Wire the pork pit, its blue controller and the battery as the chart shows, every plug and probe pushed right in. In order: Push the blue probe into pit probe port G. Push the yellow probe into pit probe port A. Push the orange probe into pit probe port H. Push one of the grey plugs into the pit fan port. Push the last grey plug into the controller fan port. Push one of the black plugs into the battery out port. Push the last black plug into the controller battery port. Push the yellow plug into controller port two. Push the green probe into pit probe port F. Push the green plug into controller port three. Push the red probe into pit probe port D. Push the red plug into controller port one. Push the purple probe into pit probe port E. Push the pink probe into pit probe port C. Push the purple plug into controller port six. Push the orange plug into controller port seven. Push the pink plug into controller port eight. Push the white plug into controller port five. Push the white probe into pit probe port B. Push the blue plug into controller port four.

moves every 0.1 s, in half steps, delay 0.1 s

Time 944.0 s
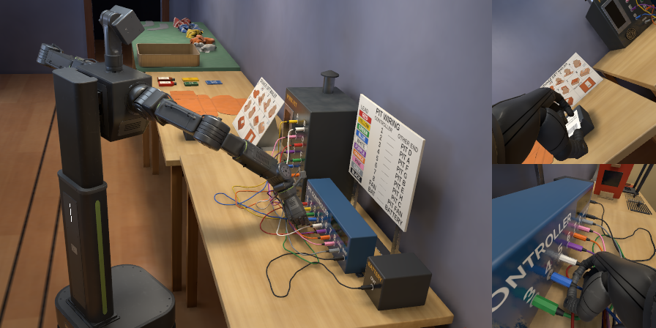C525 R567742653544584532521525405000t515531590i517545591m506538553r492536548l482535543e482659645 L400710847534594508408534479013t514479590i514442591m505464562r492466556l482467550e297651825

R511496503499500498500
R509496504481500495500
R510496505470498493500i503486491r500501499
R512496504478498495500
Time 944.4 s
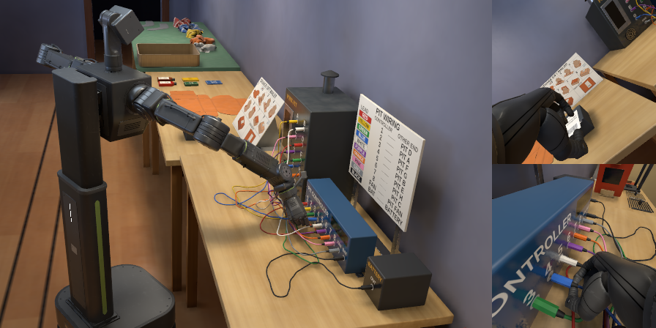C525 R568742653545585527521519404000t513533589i516543590m506537553r492536547l482535543e483660646 L400710847534594508408534479013t514479590i514442591m505464562r492466556l482467550e297651825

R512496504499500498500
R510496505518500503500
R512494504530500507500
R513494506
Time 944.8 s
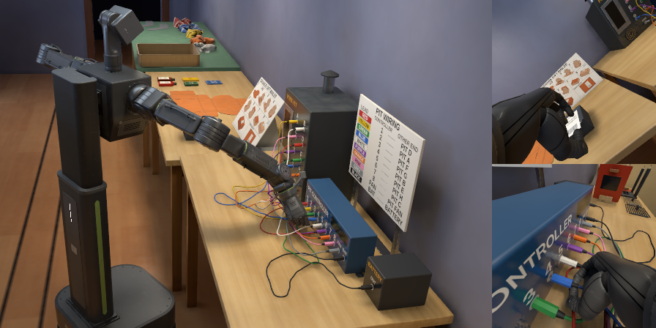C525 R568742652544584530521523405000t513533589i516543589m506537553r492536547l482535543e483660646 L400710847534594508408535479013t514479590i514442591m505464562r492466556l482467550e297651825

R513494506503500501500
R513494506488498496500
Rt504514491i503487492
hold
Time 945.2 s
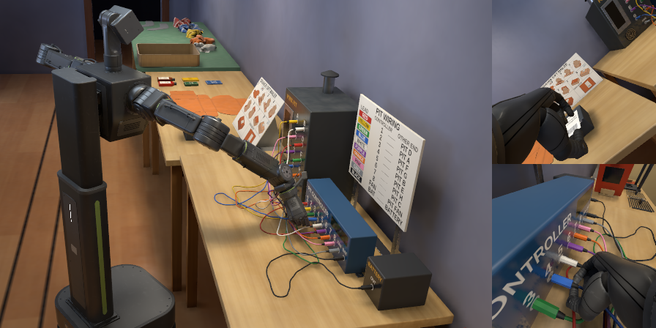C525 R568742652545584530521522405000t512533589i516543590m506537553r492536547l482535543e483660646 L400710847534594508408535479013t514479590i514442591m505464562r492466556l482467550e297651825

hold
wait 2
R505498504500500500500t504512492i502488493r500500501
R509496506t503505497i501497498m500499503r500498502l501498502
R507494508t502495500i499507501m500499505r500498507l501498505
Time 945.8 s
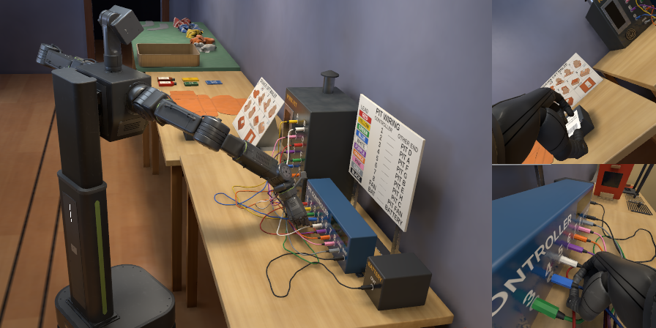C525 R568742652545584529521521405000t513533589i516543590m506537553r492536547l482535543e483660646 L400710847534594508408535479013t514479590i514442591m505464562r492466556l482467550e297651825

R506494506t502492501i498510502m500498507r500499504l501498506
R503494505t502492501i498510502m499499508r500499503
R501496502t502494501i499506501m499501507r499500503l500500502
R497494499i499504501m500501503r499500504
